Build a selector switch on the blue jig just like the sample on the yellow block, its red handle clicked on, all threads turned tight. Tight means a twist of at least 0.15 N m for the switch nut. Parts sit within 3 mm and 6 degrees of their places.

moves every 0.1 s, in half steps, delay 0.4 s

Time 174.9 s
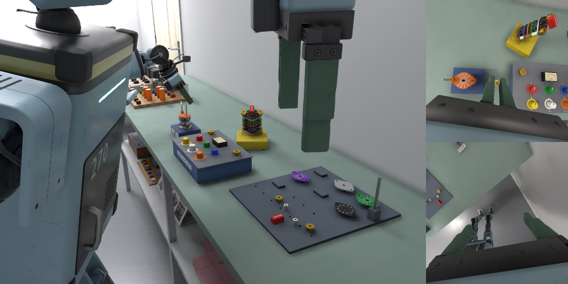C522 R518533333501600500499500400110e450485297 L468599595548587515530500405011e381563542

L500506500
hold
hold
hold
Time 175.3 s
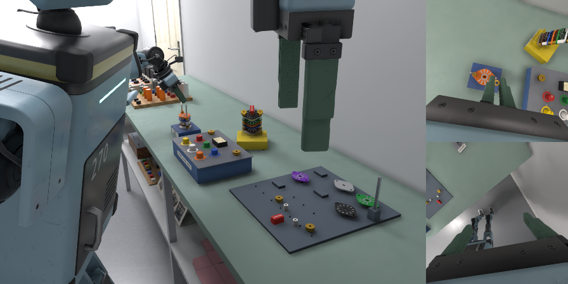C522 R518533333501600500499501400110e450485297 L463603604546587520540500408011e381563542

L504500501
L509502503
L509502504
L509502504
L507506503
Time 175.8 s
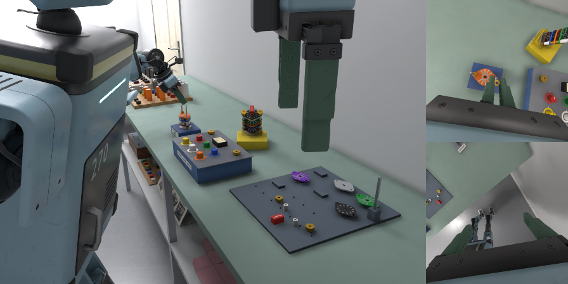C522 R518533333501600500499500400110e450485297 L463603604546587520540500408011e381563542

L504508501
L502510500
L500510500
hold
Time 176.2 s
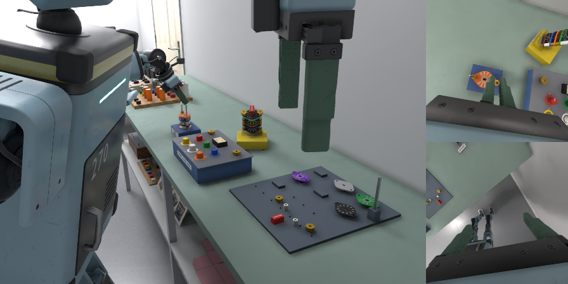C522 R518533333501600500499500400110e450485297 L465604605546587520540500408011e382562543

hold
hold
L500514500e502508500
L500530500e502514498
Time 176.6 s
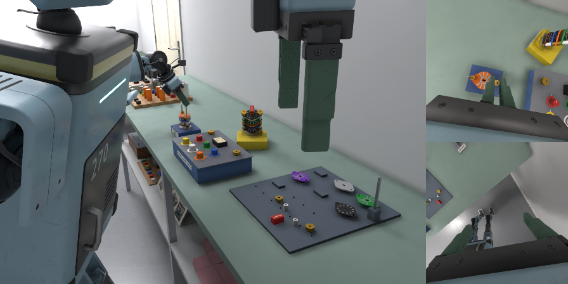C522 R518533333501600500499500400110e450485297 L466606605546587520540500408011e382563543

L500540500e502514498
L500544500e502512498
L500534500e502512498
L500524500500500500509
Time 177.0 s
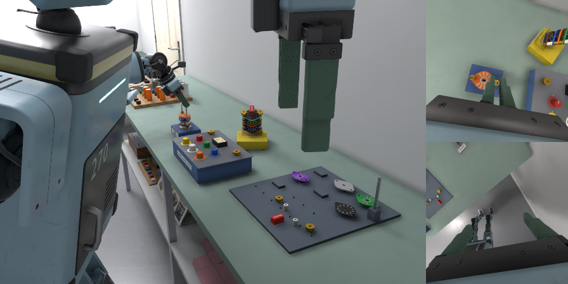C522 R518533333501600501499501400110e450485297 L466609605546587520540500408011e383564543

hold
L500504500
hold
hold
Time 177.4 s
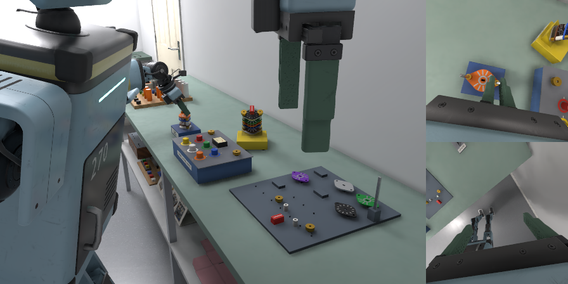C522 R518532333501600500499500400110e450484297 L466616605546587520540500408014e383567543

hold
L491486496
L482468491
L475446488
L477430484498502500540e480484489
L503432473498506500540e491486497
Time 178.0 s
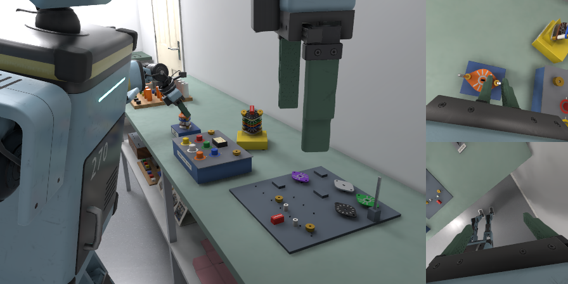C522 R518533333501600500499500400110e450484297 L465617605546587520540500408020e382566542

L535446459500508500537e503486506
L559472443500512500500e512488512
L571498430500516500500e519496515
L576506425500516500500e521496516
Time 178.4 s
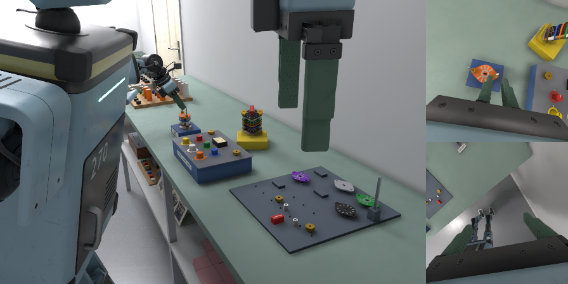C522 R518533333501600500499500400110e450484297 L461604601546587519539500408032e378563541

L576508425500516500500e528498519
L574508426500516500500e535496522
L576504425500516500500e539492525
L576506425500518500500e543490527
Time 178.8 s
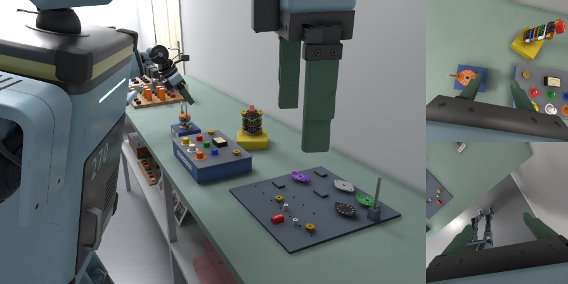C522 R518532333501600500499500400110e450484297 L474599588548587515530500405062e382561544

L576506425498518498500e552492527
L574508426498516500500e558488528
L574506426500516500500e562484527
L574508424500516500500
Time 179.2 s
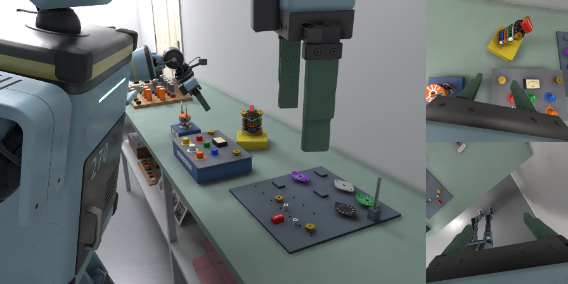C522 R518532333501600500499500400110e450484297 L491600571549587509518501402062e391559549

L574506426500516500500
L574504426500516500500
L574508426500516500500
L576506425500516498500
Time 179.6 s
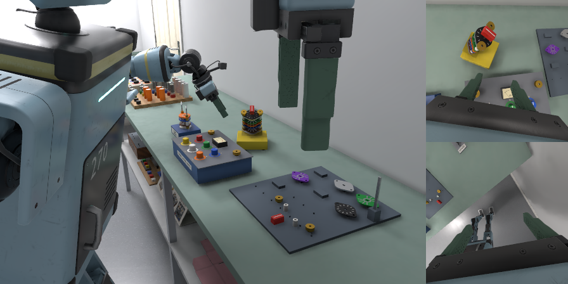C522 R518533333501600500499500400110e450485297 L507602554550587502505500400062e406556555

L574506426500516498500
L572506426500516500500
L574506426500516500500
L574506426500516500500e597472484
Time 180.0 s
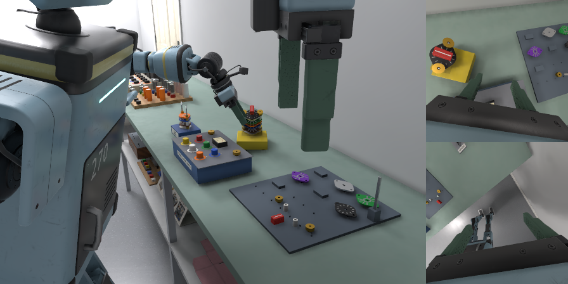C522 R518533333501600500499500400110e450485297 L524604537550587496493500400062e425549558

L574504426500516500500e597472476
L576504425500516498500e596476468
L574508424500516500500e593482463
L574506426500516500500e588486458
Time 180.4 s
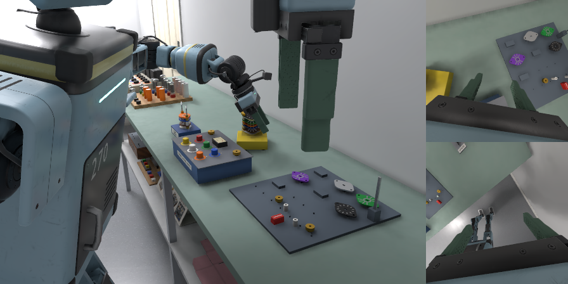C522 R518533333501600500499500400110e450485297 L540606520549587490480500402062e447544556

L572506426500516500500e588492449
L574502426500516498500
L572506426500516498500
L572508426500516500500
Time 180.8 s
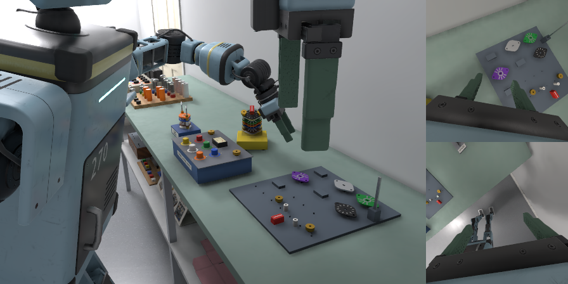C522 R518533333501600500499500400110e450485297 L557607503547587484468500405062e469539547

L574506426500516500500
L574506426500516498500
L572510426500516498500
L567526431500516500500
